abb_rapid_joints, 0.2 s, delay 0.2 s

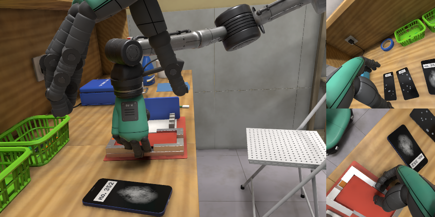R joints 69 31 -62 66 61 -91 -49, 565 -248 37, -14 -61 -78, 16 76 -62, 14, tips 15 32 124, 24 62 125, 6 62 125, -10 40 66, -22 39 59. L joints 64 8 -36 92 17 -102 37, 598 39 241, 0 0 -100, -100 0 0, 96, tips 15 12 123, 21 -106 124, 4 -106 125, -13 -107 122, -28 -104 102. Torso joints 223. Base. Camera 600 300 312, -14 -93 -34, -98 18 -7
T_ROB_R: MoveAbsJ [68.8,30.6,-61.9,65.5,61.2,-91.0,-49.0], vmax, fine, tool0;
T_ROB_R: g_MoveTo 14.5;
T_ROB_R: Set_thumb [15.1,32.3,124.3];
T_ROB_R: Set_index [23.6,61.8,125.3];
T_ROB_R: Set_middle [6.2,61.7,125.4];
T_ROB_R: Set_ring [-9.7,40.4,65.9];
T_ROB_R: Set_little [-21.6,39.4,59.0];
T_ROB_L: MoveAbsJ [63.9,7.9,-36.2,92.0,17.3,-102.2,37.1], vmax, fine, tool0;
T_ROB_L: g_MoveTo 96.0;
T_ROB_L: Set_thumb [15.1,12.0,123.1];
T_ROB_L: Set_index [21.1,-105.7,124.2];
T_ROB_L: Set_middle [4.0,-106.2,125.3];
T_ROB_L: Set_ring [-12.6,-106.9,121.5];
T_ROB_L: Set_little [-28.1,-104.4,102.2];
Set_torso [223.4];
Set_base [0.0,0.0,0.0];

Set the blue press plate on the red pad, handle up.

T_ROB_R: MoveAbsJ [70.3,37.0,-58.0,72.4,68.8,-92.6,-49.6], vmax, fine, tool0;
T_ROB_R: g_MoveTo 14.7;
T_ROB_R: Set_thumb [15.1,31.8,124.3];
T_ROB_R: Set_index [23.6,62.0,125.3];
T_ROB_R: Set_middle [6.2,62.3,125.5];
T_ROB_R: Set_ring [-9.8,40.5,66.0];
T_ROB_R: Set_little [-21.5,39.4,59.1];
T_ROB_L: MoveAbsJ [64.0,7.8,-36.2,92.1,17.3,-102.3,37.1], vmax, fine, tool0;
